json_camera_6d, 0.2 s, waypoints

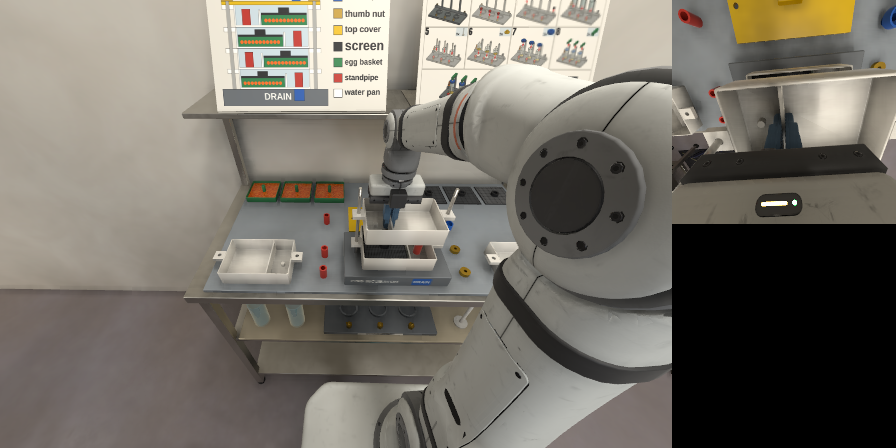R 128 -4 600, 0 74 67, 100 1 -1, 4. Base. Head 1 43. Camera 572, 0 -73 -68
{"arm": {"position": [0.128, -0.004, 0.600], "rotation": [0.014, -0.668, 0.744, 1.000, 0.008, -0.011], "gripper": 0.004}, "base": [0.000, 0.000, 0.000], "head": [0.025, 0.752]}

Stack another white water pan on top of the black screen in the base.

{"arm": {"position": [0.128, 0.022, 0.624], "rotation": [0.014, -0.670, 0.742, 1.000, 0.007, -0.012], "gripper": 0.000}, "base": [0.000, 0.000, 0.000], "head": [0.025, 0.752]}
